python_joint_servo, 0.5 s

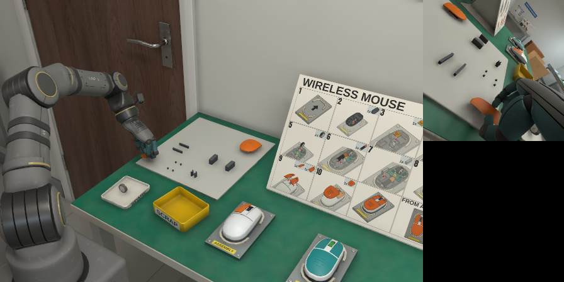R joints -50 52 -36 76 -3 79 123, 489 121 20, 0 0 -100, -20 -98 0, 7, tips 14 24 90, 15 52 91, 5 37 56. Torso joints 472. Base. Camera -257 -627 756, 68 48 -55, 56 -83 -2
arm.servo_j([-0.875, 0.915, -0.624, 1.327, -0.052, 1.382, 2.154])
arm.gripper.move(0.007)
arm.move_thumb(0.014, 0.024, 0.090)
arm.move_index(0.015, 0.052, 0.091)
arm.move_middle(0.005, 0.037, 0.056)
torso.move(0.472)
base.move(0.000, 0.000, 0.000)

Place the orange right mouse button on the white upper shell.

arm.servo_j([-0.865, 0.768, -0.664, 1.417, -0.095, 1.396, 2.062])
arm.gripper.move(0.005)
arm.move_thumb(0.015, 0.026, 0.090)
arm.move_index(0.015, 0.050, 0.090)
